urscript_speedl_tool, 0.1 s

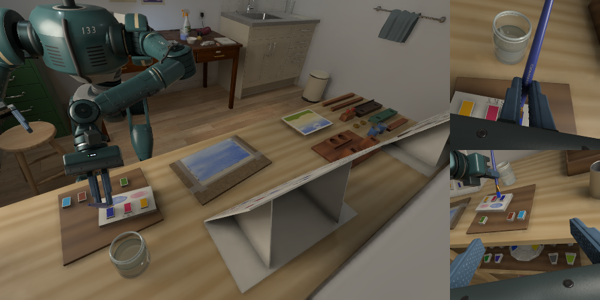R -565 389 442, 72 38 -57, -66 14 -74, 110. L -248 428 290, 30 66 -69, -92 -1 -40, 11. Base. Camera 531, 5 65 76, 100 -7 0

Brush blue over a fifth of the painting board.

speedl(in_tool([0.000, 0.000, 0.000, 0.00, 0.00, 0.00]), a=5) # right
rq_move(0) # right
speedl(in_tool([0.027, -0.168, -0.047, 0.13, 0.06, -0.10]), a=5) # left
rq_move(255) # left
set_base([0.000, 0.000, 0.00])
